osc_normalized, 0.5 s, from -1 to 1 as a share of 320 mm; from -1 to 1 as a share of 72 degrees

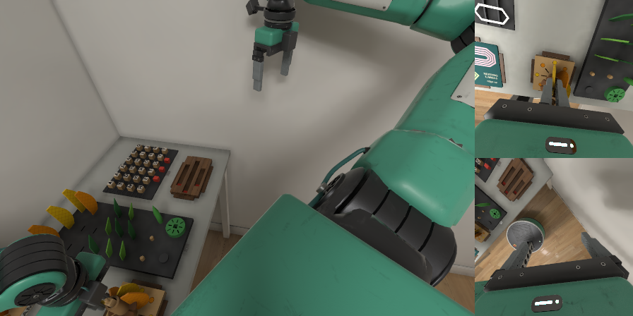R 410 -527 403, 0 0 -100, 0 -100 0, 110. L 390 58 119, 0 0 -100, 53 -85 0, 8. Base. Camera 109 -62 655, 47 -52 -71, -74 -67 0

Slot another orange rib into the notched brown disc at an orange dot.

[-0.001, 0.001, 0.001, 0.000, 0.000, 0.000, -1.00, 0.084, -0.022, 0.177, 0.000, 0.001, -0.068, 0.84, 0.000, 0.000, 0.000]
